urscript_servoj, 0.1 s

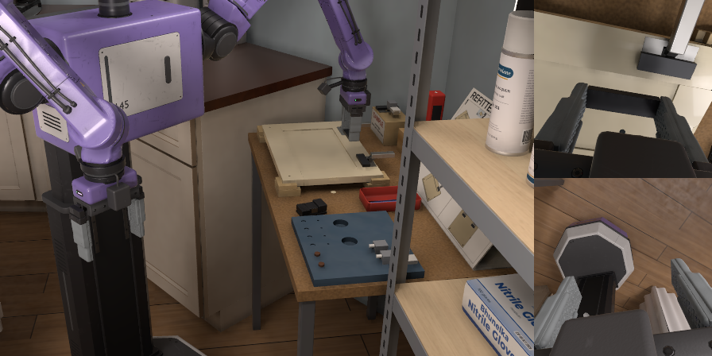R joints 166 28 5 140 118 44 -149, 340 -250 981, 0 0 -100, -1 -100 0, 94. L joints 161 41 -59 109 5 -31 -6, 226 613 893, 0 -1 -100, 77 -64 0, 70. Torso joints 786. Base. Camera 1145 -757 1548, -60 67 -44, 74 67 1
servoj([2.8893, 0.4944, 0.0850, 2.4475, 2.0528, 0.7691, -2.6024]) # right
rq_move(0) # right
servoj([2.8058, 0.7114, -1.0373, 1.9042, 0.0793, -0.5467, -0.0996]) # left
rq_move(64) # left
set_torso([0.786])
set_base([0.000, 0.000, 0.0000])

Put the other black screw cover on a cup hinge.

servoj([2.8925, 0.4942, 0.0861, 2.4477, 2.0541, 0.7728, -2.6042]) # right
servoj([2.8248, 0.8035, -1.1931, 1.7317, 0.2329, -0.6544, -0.3153]) # left
rq_move(91) # left
set_torso([0.785])
set_base([0.000, 0.000, 0.0002])
